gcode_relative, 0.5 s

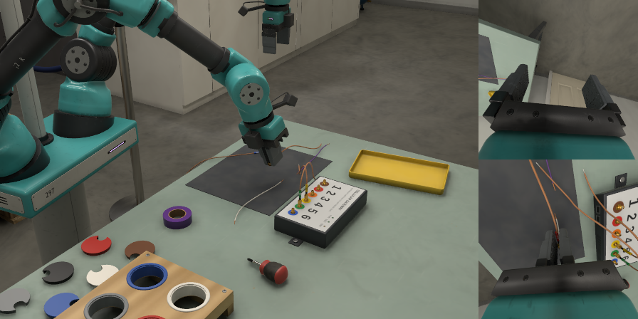R 707 1 76, 23 22 -95, 96 -24 18, 8. L 534 441 201, 0 0 -100, 0 100 0, 94. Camera 1147 -1066 684, -39 79 -47, 90 43 -2

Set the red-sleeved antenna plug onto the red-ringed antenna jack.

T1 G91 G1 X45.8 Y-26.4 Z17.8 A31.4 B-11.7 C-25.8 S0.0
T2 G91 G1 X-0.4 Y0.3 Z0.0
